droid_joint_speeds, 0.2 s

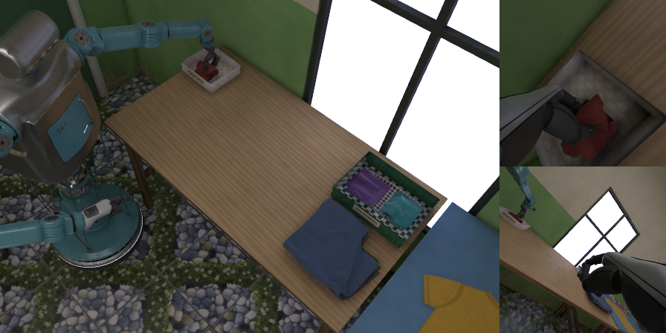R joints 23 80 -35 121 125 -16 -57, 446 -230 212, 34 42 -84, 52 65 55, 0, tips 33 78 94, 29 110 122, 6 40 64. L joints 57 59 -49 16 77 -68 14, 369 691 43, -24 -45 -86, -40 -76 51, 12, tips 19 -34 124, 21 -61 125, 4 -60 124. Torso joints 322. Base. Camera 1068 -790 1538, -17 55 -82, 94 34 3

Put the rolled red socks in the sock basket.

[-0.02, -0.04, 0.02, -0.05, 0.03, -0.04, -0.05, 1.00, 0.000, 0.000, 0.000, 0.000, 0.000, 0.000, 0.000, 0.000, 0.000, -0.90, 0.55, 0.27, 1.46, 0.06, 0.24, 0.91, 1.00, -0.002, 0.009, 0.002, 0.000, 0.000, 0.000, 0.000, 0.000, 0.000, 0.004, 0.000, 0.000, 0.00]
